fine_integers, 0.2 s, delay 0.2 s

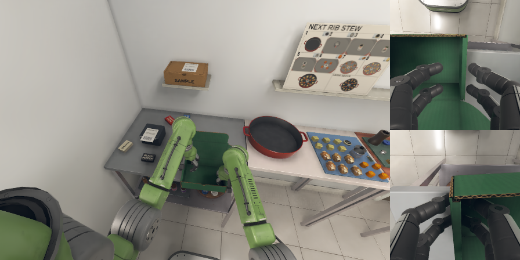R 473 -75 29, 11 1 -99, -4 100 0, 3, tips 18 -8 146, 18 11 146, -18 12 146, -18 -7 146. L 478 121 114, 0 0 -100, -3 100 0, 36, tips 19 26 147, 18 -26 147, -18 -26 146, -18 26 147. Base. Camera 112 14 752, 68 12 -72, 18 -98 0
47347,-7453,2911,-579,30352,90,306,1847,-820,14576,1842,1086,14618,-1842,1183,14560,-1842,-727,14585,47778,12093,11401,523,-31402,4,3593,1883,2626,14670,1842,-2567,14658,-1842,-2615,14630,-1842,2627,14701,0,0,0

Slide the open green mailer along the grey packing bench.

50109,-8060,2864,-459,30360,82,0,1850,1291,13373,1842,-2066,12770,-1842,-1730,12848,-1842,2269,12786,50527,11980,11666,385,-31395,3,3595,1887,2620,14674,1842,-2623,14728,-1842,-2626,14624,-1842,2616,14707,-3,-10,-1
